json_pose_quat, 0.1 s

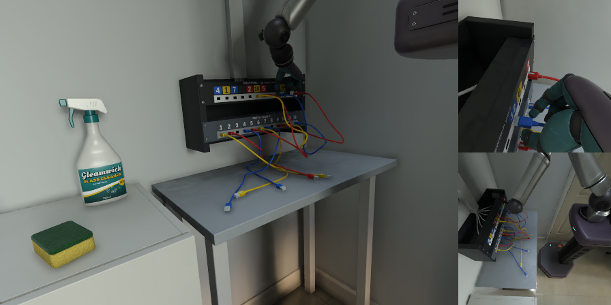R 606 -85 1050, 55 -7 -83, -13 -99 0, 8, tips 15 30 124, 16 63 126, 7 44 73, -10 39 64, -21 39 59. Base. Camera -40 586 1031, 82 -53 -20, -56 -83 -8
{"arm": {"position": [0.606, -0.085, 1.050], "rotation": [0.018, 0.955, -0.063, 0.290], "gripper": 0.008, "thumb": [0.015, 0.030, 0.124], "index": [0.016, 0.063, 0.126], "middle": [0.007, 0.044, 0.073], "ring": [-0.010, 0.039, 0.064], "little": [-0.021, 0.039, 0.059]}, "base": [0.000, 0.000, 0.000]}

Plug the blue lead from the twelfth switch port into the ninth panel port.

{"arm": {"position": [0.599, -0.084, 1.047], "rotation": [0.021, 0.938, -0.062, 0.341], "thumb": [0.015, 0.030, 0.125], "index": [0.015, 0.064, 0.125], "middle": [0.007, 0.044, 0.075], "ring": [-0.010, 0.040, 0.065], "little": [-0.021, 0.039, 0.060]}}
